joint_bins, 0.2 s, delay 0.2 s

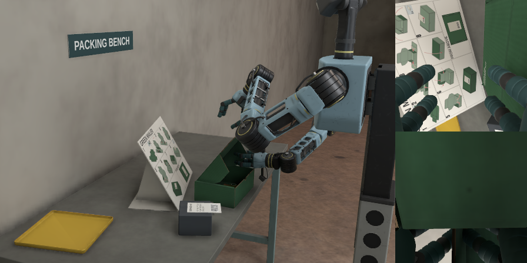R joints 11 32 -74 99 -70 -74 20, 453 -114 904, 99 -8 -8, 9 99 6, 0, tips 19 -10 130, 19 3 130, -19 7 130, -19 -6 130. L joints 49 5 -58 113 15 -116 61, 464 -18 1091, 57 0 -82, -82 5 -57, 52, tips 19 34 131, 19 -34 131, -19 -34 131, -19 34 131. Torso joints 792. Base. Camera -101 1591 1493, 38 -89 -26, -92 -40 2

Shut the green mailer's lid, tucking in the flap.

128 128 128 127 128 128 128 0 128 128 128 128 128 128 128 128 128 128 128 128 124 130 123 131 128 129 132 119 128 128 128 128 128 128 128 128 128 128 128 128 129 128 128 128
